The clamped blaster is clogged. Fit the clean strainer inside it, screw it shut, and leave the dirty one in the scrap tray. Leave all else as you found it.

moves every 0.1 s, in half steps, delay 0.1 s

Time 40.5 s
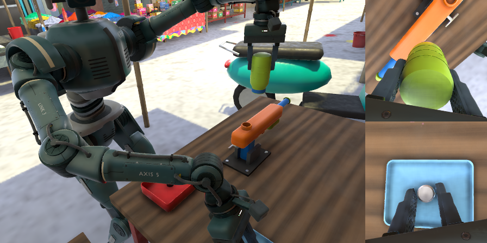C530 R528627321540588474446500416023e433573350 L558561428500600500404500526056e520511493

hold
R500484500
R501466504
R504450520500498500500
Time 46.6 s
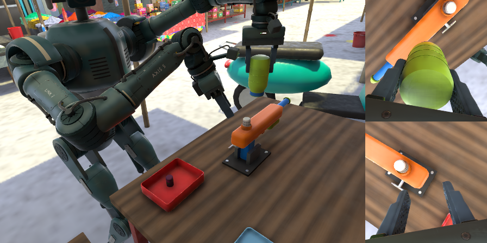C530 R525578392548588498496500400046e443559353 L555561422500600500402500518056e519511488

R417504443 L451524418500470500500
R439506457500498502500 L464526440498480500500
R460506471 L479526463
R481504487 L491516485
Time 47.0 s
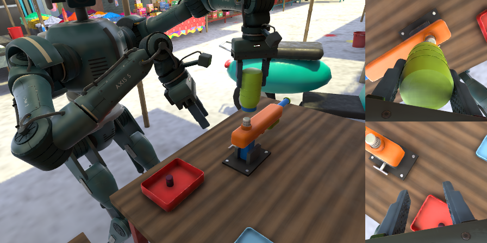C530 R508577380548588498497500400046e427561343 L545566406500600500400500498056e515513475

L499506496
L500500500500500500500
hold
L500502502
L500510502
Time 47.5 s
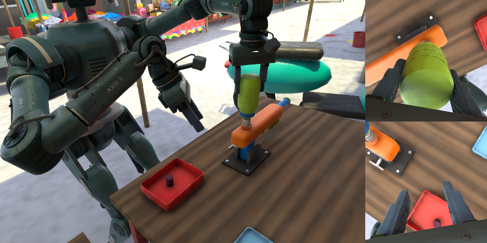C530 R506578379547588498497500400046e425562341 L544568404500600500400500497056e514514474

L500522502
L500534500
L500538500
L500532500
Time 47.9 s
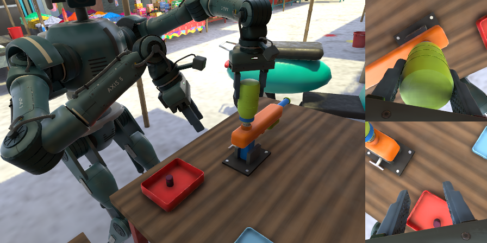C530 R506578379547588498497500400046e425562341 L544573404500600500400500497056e515516474

L500520502
L500514500
L500512500500508500500
L500512500500544502500
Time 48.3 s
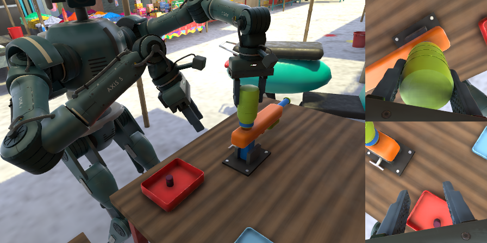C530 R506578379547588498497500400046e425562341 L544577404500600500400500497056e516517474

L500508500500586502500
L498508500500608502500
L498508500500614502500
L498508500500616502500
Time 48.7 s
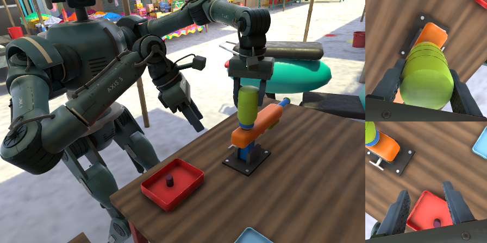C530 R506578379547588498497500400046e425562341 L544578404500600500415500553056e517519475

L498506500500616502500
L498506500500616502500
L498506500500614502500
L498506500500616502500e502508500
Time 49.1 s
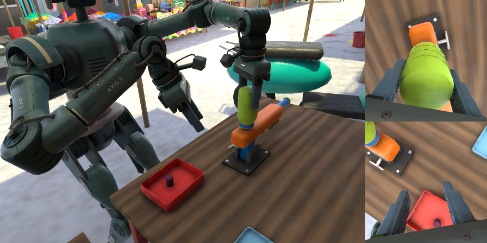C530 R506578379547588498497500400046e425562341 L544578404500600500481500598056e518522475

L498506500500616502500
L498506500500614502500
L498506500500616502500
L498506500500616502500
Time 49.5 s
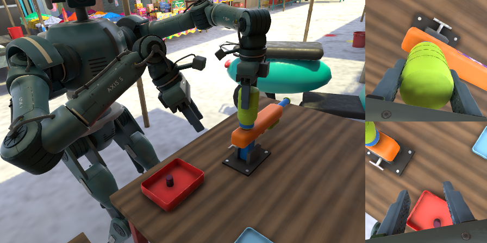C530 R506578379547588498497500400046e425562341 L544578404500600500558500581056e519523475

L498506502500614502500
L498506502500614502500
L498506502500616502500
L500506500500614502500
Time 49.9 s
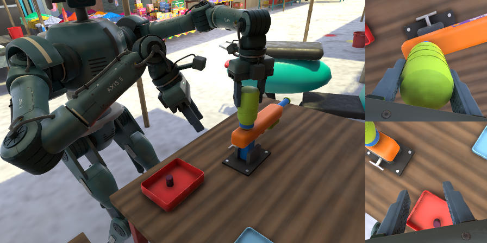C530 R506578379547588498497500400046e425562341 L544578404500600500599500513056e520525475

L500506500500614502500
L500506502500614502500
L500506502500616502500
L500506502500614502500e500502502
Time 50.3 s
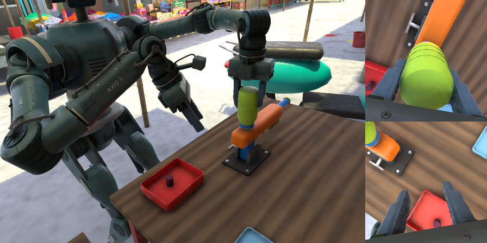C530 R506578379547588498497500400046e425562341 L544578404500600500578500438056e520527475

L500506502500616502500
L500506500500616502500
L500506500500614502500
L500506500500614502500
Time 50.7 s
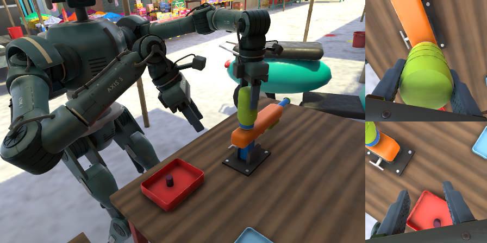C530 R506578379547588498497500400046e425562341 L544578404500600500508500400056e520528476

L500506502500614502500
L500506502500616502500
L500506500500610502500
L500506500500570502500
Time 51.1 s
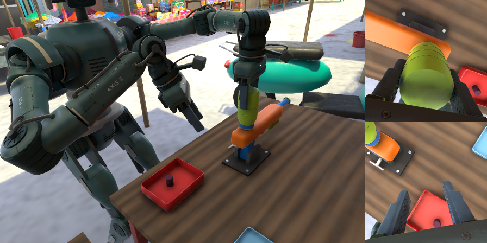C530 R506578379547588498497500400046e425562341 L544578404500600500433500426056e521529476

L500506500500526502500
hold
hold
L500500500500500500500
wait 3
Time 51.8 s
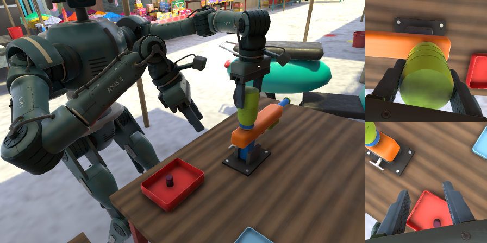C530 R506578379547588498497500400046e425562341 L544578404500600500419500441056e521530476

L500502500500456502513
L500506500500410502500
L500504500502388500500
L500502500502388500500
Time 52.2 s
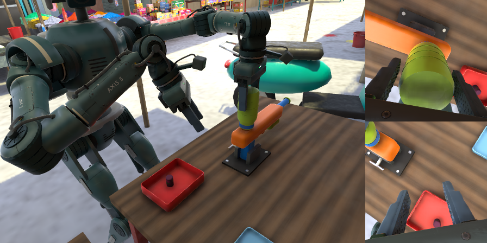C530 R506578379547588498497500400046e425562341 L544579404500600500449500414069e521530476

L500498500500386500500
L500500500500386500500
L500500500500386500500
L500500500500388500500
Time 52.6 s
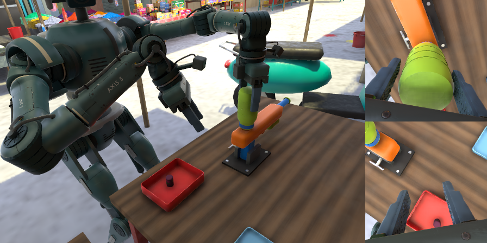C530 R506578379547588498497500400046e425562341 L544579404499600500527501404069e520529475

L500500500500386500500
L500500500500386500500
L500500500502386500500e496488499
L500498500502386500500
